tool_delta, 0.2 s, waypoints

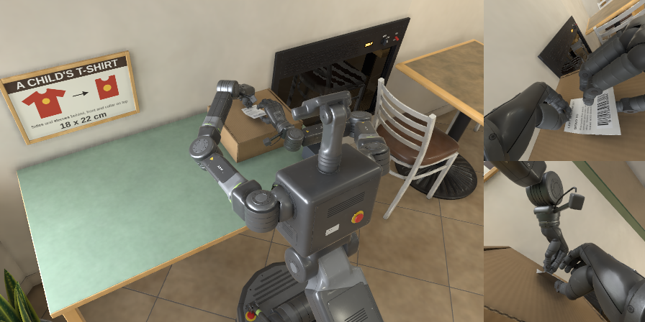R 124 1009 1296, -41 53 74, -25 -85 47, 25, tips 15 25 124, 21 64 125, 4 64 125, -12 65 122, -27 67 109. L 75 1031 1368, 13 97 21, -50 24 -83, 0, tips 14 -43 124, 22 -52 126, 4 -50 125, -13 -51 122, -27 -53 109. Base. Camera 1157, 3 71 70, 100 -4 0

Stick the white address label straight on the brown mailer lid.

R499495488500499500501t499500500i500502500m500501500r500501500l500502500 L500500500500500500500t500496499i500503499m500500500r500500500l500500500 B501500500
